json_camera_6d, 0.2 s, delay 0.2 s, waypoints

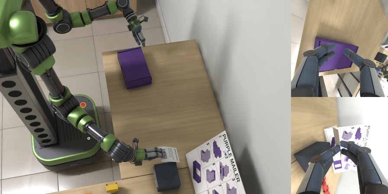R 69 273 1565, 92 2 39, 35 -50 -79, 0, tips 0 -4 145, 12 9 146, -12 9 146. L -21 -306 1870, 31 73 61, 42 46 -78, 20, tips 0 19 145, 12 -18 147, -12 -18 146. Base. Camera 2434, 2 -48 -88
{"right": {"position": [0.069, 0.273, 1.565], "rotation": [-0.177, -0.867, 0.466, 0.353, -0.498, -0.792], "gripper": 0.000, "thumb": [0.000, -0.004, 0.145], "index": [0.012, 0.009, 0.146], "middle": [-0.012, 0.009, 0.146]}, "left": {"position": [-0.021, -0.306, 1.870], "rotation": [0.851, -0.498, 0.165, 0.423, 0.465, -0.778], "gripper": 0.020, "thumb": [0.000, 0.019, 0.145], "index": [0.012, -0.018, 0.147], "middle": [-0.012, -0.018, 0.146]}, "base": [0.000, 0.000, 0.000]}

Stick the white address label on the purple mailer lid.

{"right": {"position": [0.124, 0.168, 1.617], "rotation": [-0.168, -0.869, 0.466, 0.366, -0.494, -0.789], "gripper": 0.000, "thumb": [0.000, 0.001, 0.142], "index": [0.012, 0.002, 0.143], "middle": [-0.012, 0.003, 0.143]}, "left": {"position": [-0.027, -0.305, 1.870], "rotation": [0.812, -0.506, 0.293, 0.506, 0.358, -0.785], "gripper": 0.021, "thumb": [0.000, 0.018, 0.146], "index": [0.012, -0.018, 0.147], "middle": [-0.012, -0.019, 0.147]}, "base": [0.000, 0.000, 0.000]}
